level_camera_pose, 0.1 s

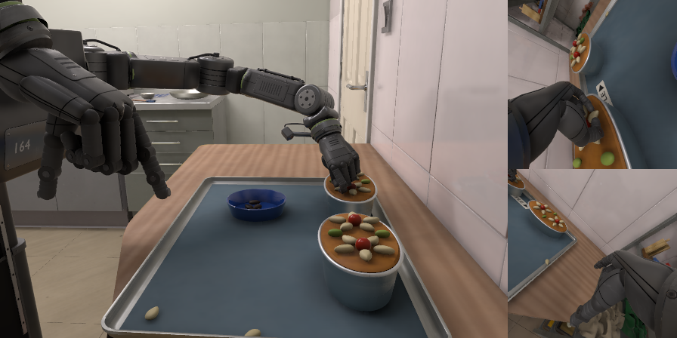R -129 108 322, 0 100 0, 100 0 -7, 61, tips 12 -11 103, 13 89 104, 5 36 62, -8 33 55, -18 33 50. L 175 283 791, 26 97 4, -13 -1 99, 6, tips 15 -25 91, 15 -51 92, 5 -37 57, -8 -35 51, -18 -33 46. Base. Camera 1273, -1 28 96, 100 2 0
R468527330500600500600500493061t500500500i500500500m500500500r500500500l500500500 L544571448526597504487499599006t500500500i500500500m500500500r500500500l500500500 B500500500

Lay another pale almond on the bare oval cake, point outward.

Rt500501500i500499500 L544570448526597504487500599010t500502500i499495500m500500502r500500502l500500501
